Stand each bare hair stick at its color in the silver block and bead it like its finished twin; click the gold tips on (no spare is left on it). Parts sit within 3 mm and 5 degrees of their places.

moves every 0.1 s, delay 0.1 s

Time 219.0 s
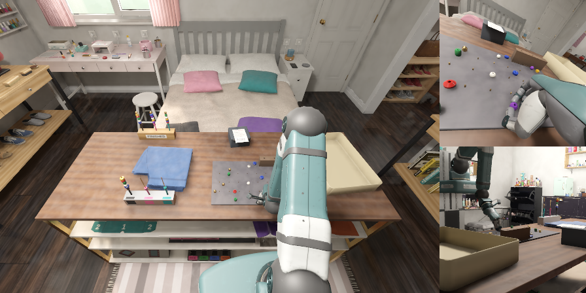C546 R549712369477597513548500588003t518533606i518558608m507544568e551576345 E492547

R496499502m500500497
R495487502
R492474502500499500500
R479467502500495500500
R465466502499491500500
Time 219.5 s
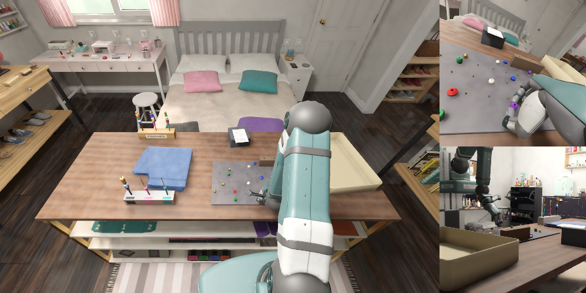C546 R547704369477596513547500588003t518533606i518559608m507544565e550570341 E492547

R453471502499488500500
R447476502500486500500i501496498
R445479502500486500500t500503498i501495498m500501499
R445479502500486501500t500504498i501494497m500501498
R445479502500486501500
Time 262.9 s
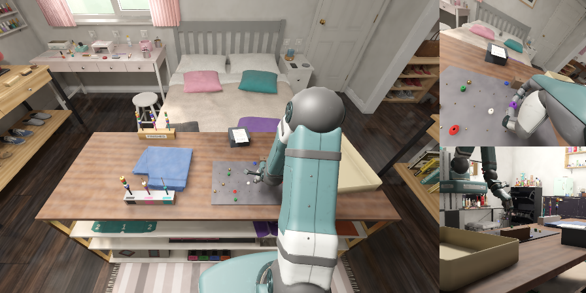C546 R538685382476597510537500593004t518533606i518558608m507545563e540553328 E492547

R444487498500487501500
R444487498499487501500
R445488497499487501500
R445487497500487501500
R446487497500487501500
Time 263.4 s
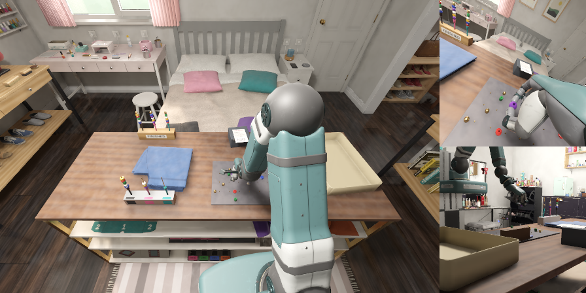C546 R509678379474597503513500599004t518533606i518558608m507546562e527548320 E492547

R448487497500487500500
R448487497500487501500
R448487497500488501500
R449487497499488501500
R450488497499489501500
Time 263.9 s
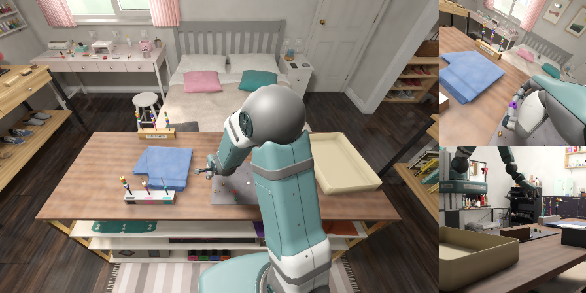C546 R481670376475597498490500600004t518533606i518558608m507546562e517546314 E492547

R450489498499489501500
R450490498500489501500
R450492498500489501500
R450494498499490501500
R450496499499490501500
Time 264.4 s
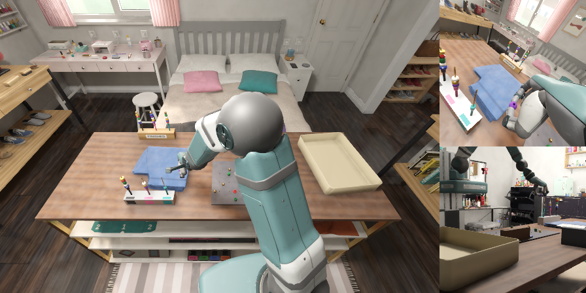C546 R455664373475597493473500596004t518533606i518558608m507546562e510547311 E492547

R451498500500491501500
R453499500500491501500
R457500501500492501500
R468501502499494501500
R479501503499496501500t500505497i501494497
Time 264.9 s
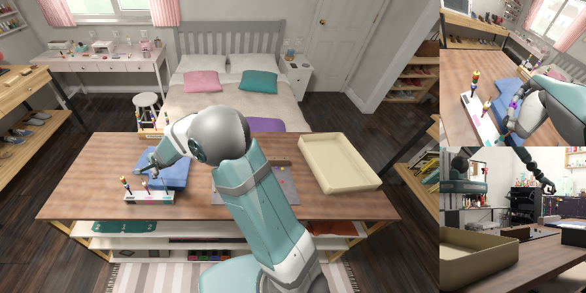C546 R428663370477597489457500591004t518533606i518558608m507546562e498553311 E492547

R489500505t500504498
R496501506t500501499i501497499
R500501507500499501500m500499501
Rm500499502
hold
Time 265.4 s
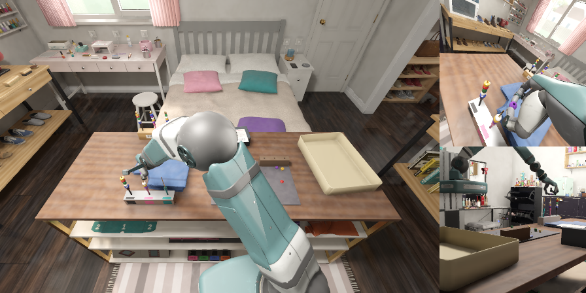C546 R419662369477597488454500589004t518533607i519559608m507545563e495555311 E492547

hold
R505502507
R504503505499499501500
R503504503
R503505503499498500500
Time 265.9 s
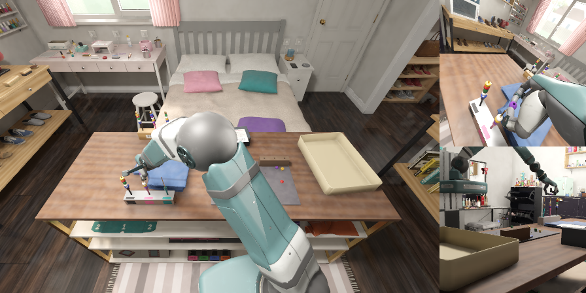C546 R419663368477596488454500589004t518533607i519559608m507545564e494555311 E492547

R504505504
R504505505
R504506506
R504506507
R504506507
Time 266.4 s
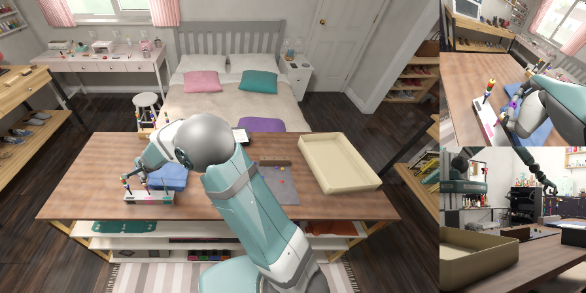C546 R418665366477597487453500588004t518533607i519559608m507545564e493556311 E492547

R505507508
R505507508
R505506508
R505505508
hold
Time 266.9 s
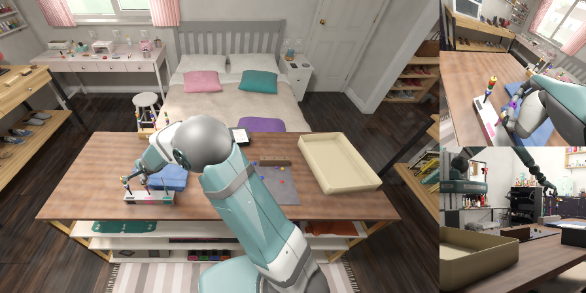C546 R418668366477597487453500588004t518533607i519559608m507545564e492558312 E492547

hold
hold
R505508508
R504515509
R503517509
R504514509
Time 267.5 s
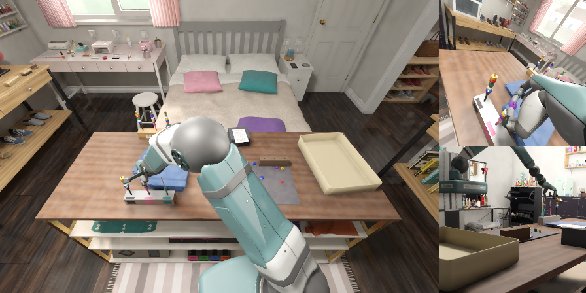C546 R418671366477597487453500588004t518533607i519559608m507545564e491559313 E492547

R505509508
R505503508500499501500
hold
R505501508
hold
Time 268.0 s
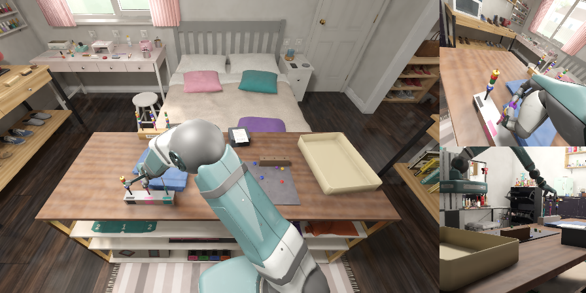C546 R417674367477597488453500588004t518533607i519559608m507545564e490561314 E492547

Rm500500501
R505500508t500501500i500499500m500500501
R505498508t500499500i500501500m500500499
R505498508t500496501i500503500m500500499
R505496508t500495500i500505499
R505486508t499490500i499511499m500499505
R507474508t499494499i498508499m500500506
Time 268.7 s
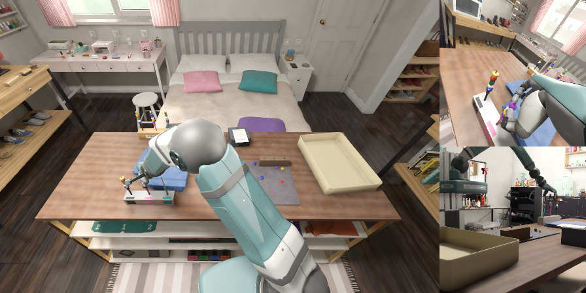C546 R417672367477597488453500588010t518528607i519563608m507544564e491559313 E492547

R518468510499501500500t499497499m500500506
R531469513499504500500m500500506
R544482515499506501500
R553496517499507500500
R556504518499508500500
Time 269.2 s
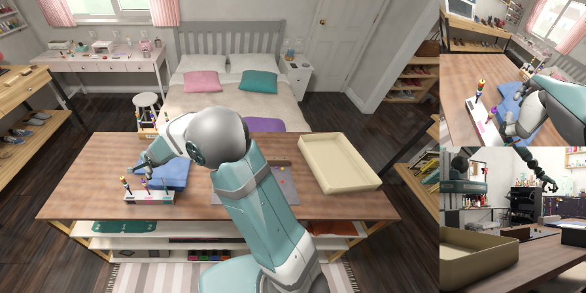C546 R430658369476596490459500591018t517524606i517570607m507544573e502549309 E492547

R557508518499509500500
R557512518500509500500
R557517517500509500500
R555519517499509500500
R554521516499509500500
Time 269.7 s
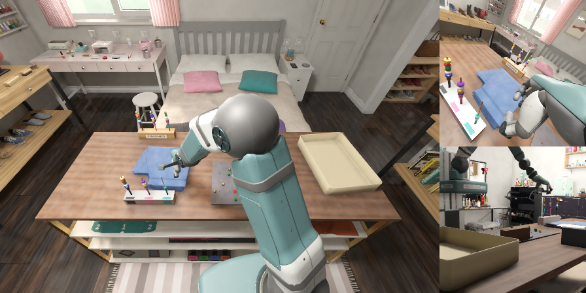C546 R457664375474596494476500597018t517524606i517570607m507544574e511547312 E492547

R554522516500510500500
R554522515500510500500
R554522515500510500500
R553522514500511500500
R553522514500511500500
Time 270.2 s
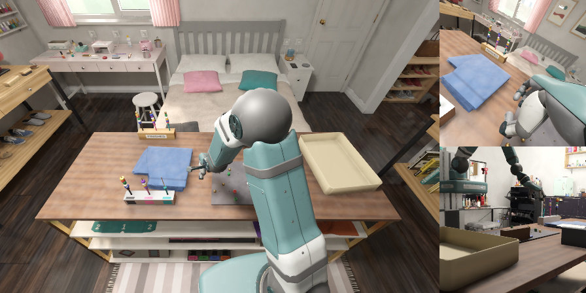C546 R483675381473596499495500600018t517524606i517570607m507544574e518550321 E492547

R553522513500511499500
R553522513500511499500
R552522513500512500500
R552522512500512500500
R551522512500511499500
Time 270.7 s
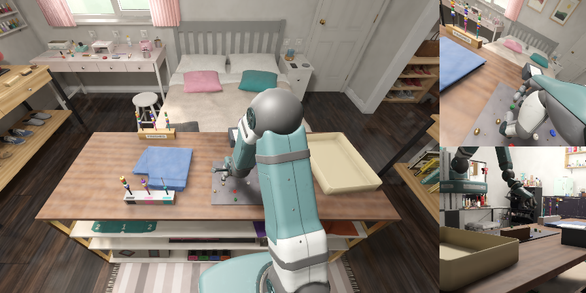C546 R507685386474596504514500599018t517524606i517570607m507544574e526555329 E492547

R551522512500511499500
R550522511500512500500
R549522511500512500500
R548522511500511499500
R547521511500510499500
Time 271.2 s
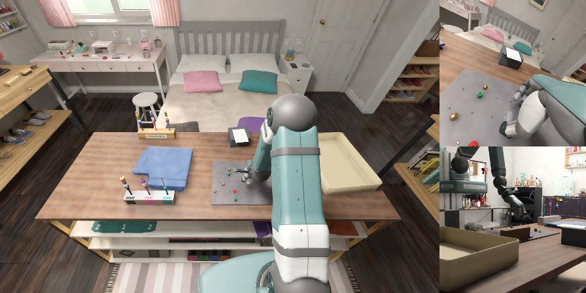C546 R536697392475596509537500593018t517524606i517570607m507544574e542566339 E492547

R542520510500510499500
R532516508500508499500
R522511506500505499500
R513508504500503499500
R506505504500502499500
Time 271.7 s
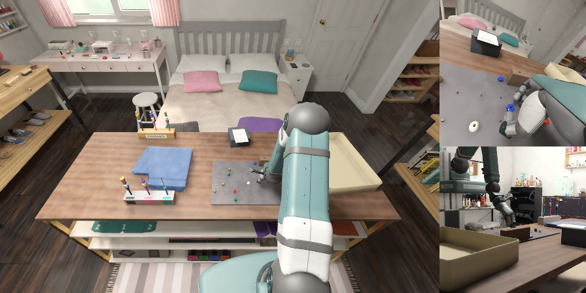C546 R555704396477596513549500587018t517524606i517570607m507544574e551572343 E492547

hold
R498502502
hold
R496502502
hold
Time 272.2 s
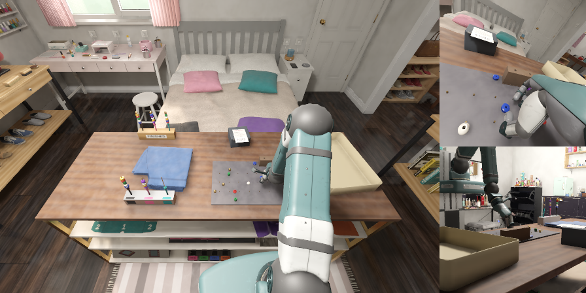C546 R557705396477597513550500587018t517524606i517570607m507544574e552573343 E492547

hold
R496502501
R497502500500501500500
hold
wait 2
R493509508500499499500
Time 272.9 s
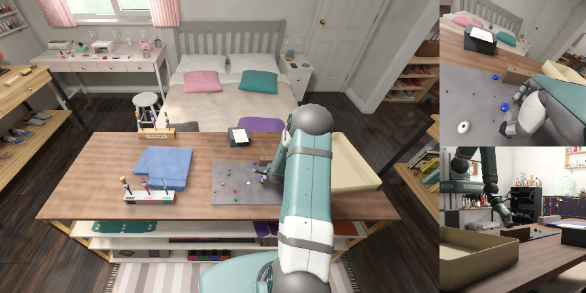C546 R557705395477596513550500586018t517524606i517570607m507544574e552573343 E492547

R492516512
R493517510499499500500
R494515505
R495510503
R496507502
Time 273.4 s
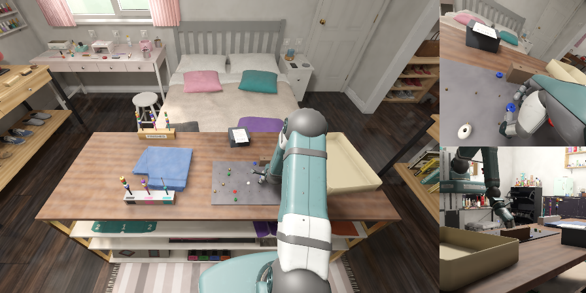C546 R556711398477597512549501587018t517524606i517570607m507544574e552578346 E492547

hold
R496503502
hold
hold
Rt500505500i500495500
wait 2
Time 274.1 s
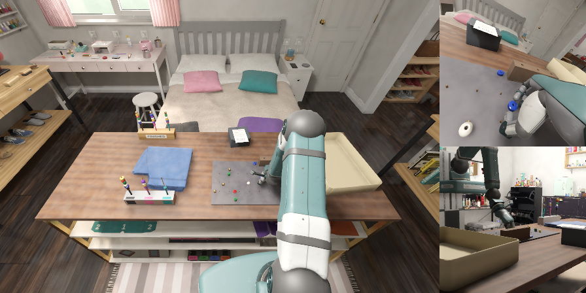C546 R556712398477597512549500587017t517524606i517569607m507544574e552579347 E492547

R497503503i500495500
Ri500495500
Rt500498500i501495500
Rt500497500i501495500
Ri501495500
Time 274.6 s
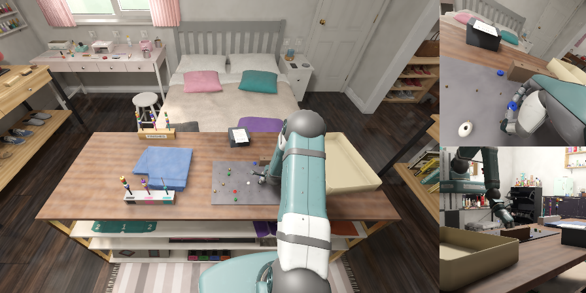C546 R556712398477597512549500587010t517527606i518561608m507544574e552580347 E492547

Ri500495500
Ri500495500
Ri499500500
Rt500504499i500498498m500500499
Rt500507498i501496497m500500497
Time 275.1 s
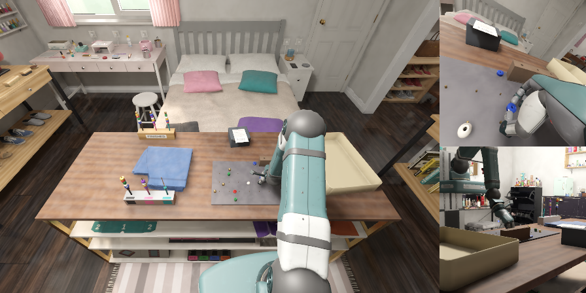C546 R556712398477597512549500587010t517525606i518557608m507544574e552580346 E492547

Rt500508498i501494497
Rt500505498m500500497
Rt500505498i501492497m500500497
Rm500500497
Rm500500497
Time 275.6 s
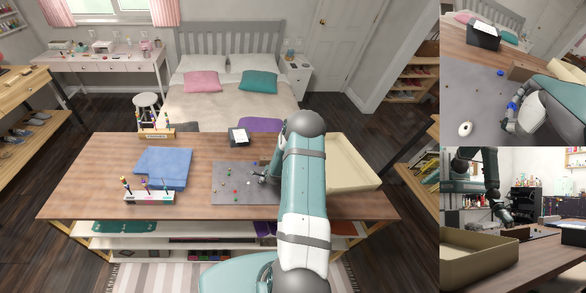C546 R556712398477597512549500587006t518530606i518558608m507544569e552579347 E492547

hold
R496496503m500500497
R495482503
R487471501500498500500t499502498i501492496m500500497
R472467497500495499500t499499499i501494497
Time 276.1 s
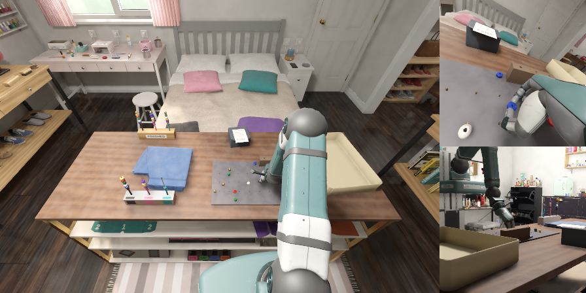C546 R555707398477597512549500587006t518531607i518559609m507544565e550573343 E492547

R459471495500492500500i501495497m500501499
R451478493500491500500i501494497
R447483492500489500500t500502498i501494497
R445484492500489500500t500503498i501494497m500500499
R445484492499489500500t500504498i501493496
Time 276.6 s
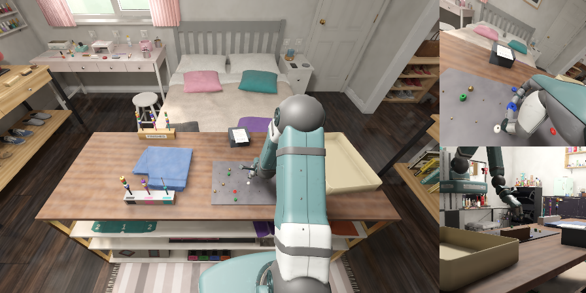C546 R536694394476597510535499594007t517529606i518558608m507545564e540563337 E492547

R446485491499488500500t500504498
R446485491500488500500t500505498i502492496
R446484491500488501500
R447484491499488501500
R448484491499488501500i501491495
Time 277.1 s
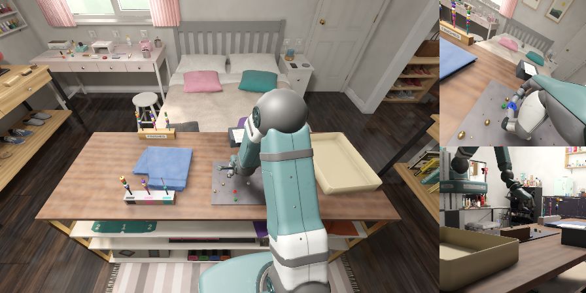C546 R506683388475597503512500599006t518531607i519559609m507545563e525554327 E492547

R449484491500488501500
R449484492500488501500
R449484492500489501500
R450483492499489501500
R451484492499489501500
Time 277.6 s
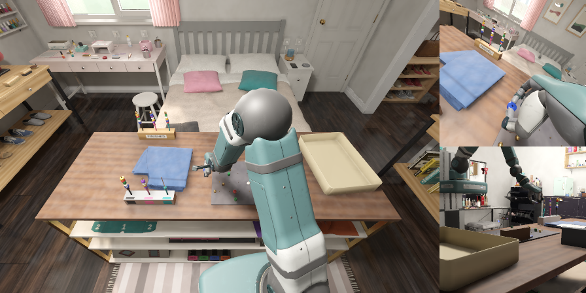C546 R478674382474597498491500600006t518531607i518559609m507545563e515550319 E492547

R451484492500489501500
R451486492500489501500
R451488493499489501500
R450491493499489501500
R450493493499490501500
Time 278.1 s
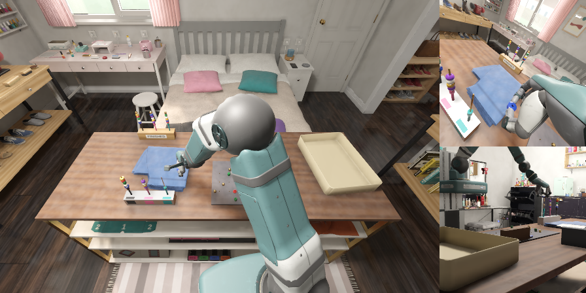C546 R453666377475597493473500596006t518531607i518559609m507545563e508549314 E492547

R452495494499490501500
R454497495500491501500
R462499496500492501500
R472500499499494501500
R483501502499496501500t499502497i502492495
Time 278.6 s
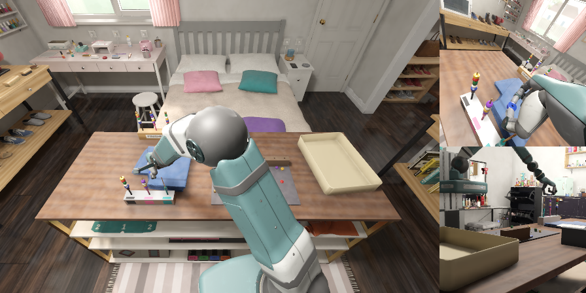C546 R427663370477597489457500590006t518531607i518559609m507545563e498553312 E492547

R492501504t498499498i501494496
R499501505i501494497
Rt499499499m500500501
Rm500500502
hold
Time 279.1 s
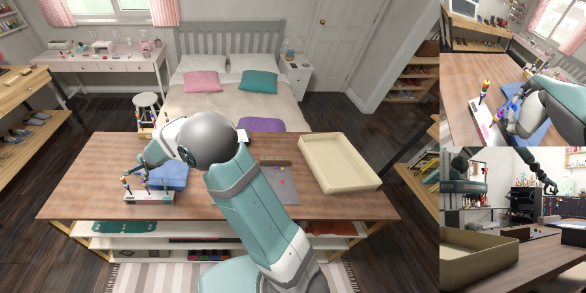C546 R420663368477597488455500589007t516529606i518557608m507545563e495555311 E492547

hold
R504502507
R502503506500498500500
R501503506
R501503505
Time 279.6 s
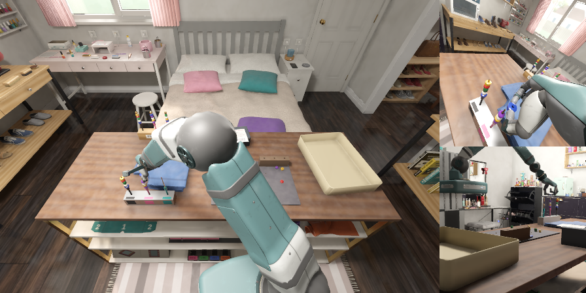C546 R419663368477597488453500589008t516528606i518557608m507544565e494555311 E492547

R501504505499499501500
R502505506
R503506506
R504506507
R504506508
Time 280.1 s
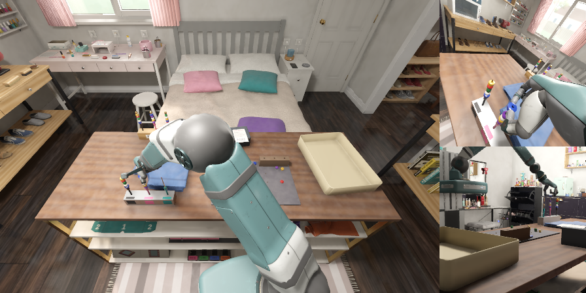C546 R417665367477597488453500588008t516528606i518557608m507545565e493556311 E492547

R504506508
R505507508t501502499i501496498
R505507508
R505507508
R505506508
